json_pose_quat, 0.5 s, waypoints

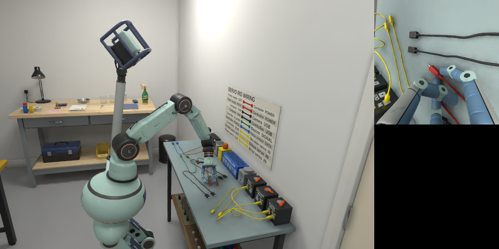R 454 -4 17, -12 -59 -80, 16 78 -60, 25, tips 0 28 102, 15 7 146, -15 7 146. Base. Camera -16 -1162 795, 25 92 -32, 97 -25 3
{"arm": {"position": [0.454, -0.004, 0.017], "rotation": [0.029, -0.095, -0.943, 0.317], "gripper": 0.025, "thumb": [0.000, 0.028, 0.102], "index": [0.015, 0.007, 0.146], "middle": [-0.015, 0.007, 0.146]}, "base": [0.000, 0.000, 0.000]}

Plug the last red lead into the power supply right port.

{"arm": {"position": [0.454, -0.005, 0.015], "gripper": 0.026, "index": [0.011, 0.009, 0.147], "middle": [-0.011, 0.009, 0.147]}}
